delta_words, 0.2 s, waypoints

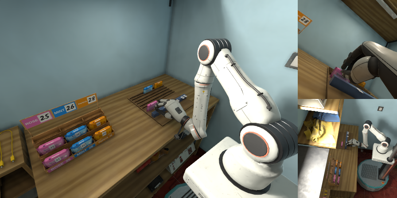R 81 593 709, -56 53 64, -35 -85 39, 0, tips 22 57 176, 34 76 177, 9 75 178, -14 57 84, -31 57 76. Base. Camera 1493, 2 59 81, 100 -4 0

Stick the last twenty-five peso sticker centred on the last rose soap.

R left 9 up 19 away 25 tipnear 1 tipright 1t500499500i500501500m500502500r500500501l500500501 B500500500
